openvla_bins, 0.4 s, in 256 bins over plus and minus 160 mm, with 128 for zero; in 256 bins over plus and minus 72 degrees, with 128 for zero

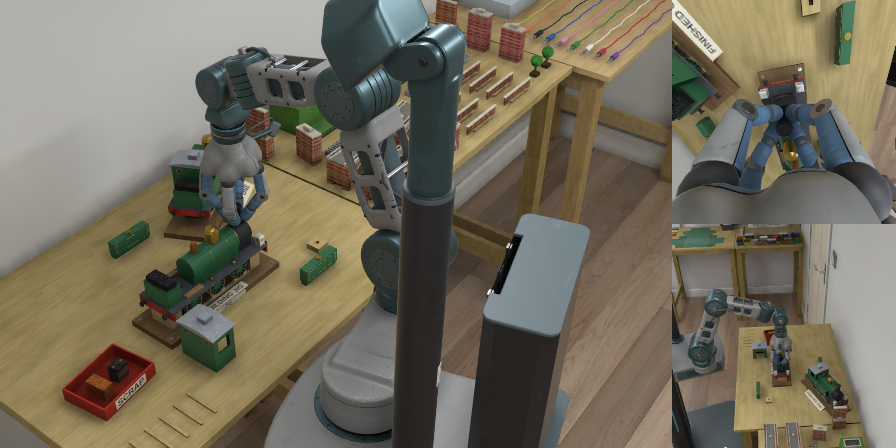R -180 -23 1660, 1 80 60, -6 60 -79, 13, tips 0 -15 157, 16 0 158, 0 16 157, -16 0 158. Base. Camera 1121, -1 -80 -60

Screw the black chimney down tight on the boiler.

128 128 128 129 197 180 0 128 129 127 127 128 127 128 127 127 130 128 127 128 128 128
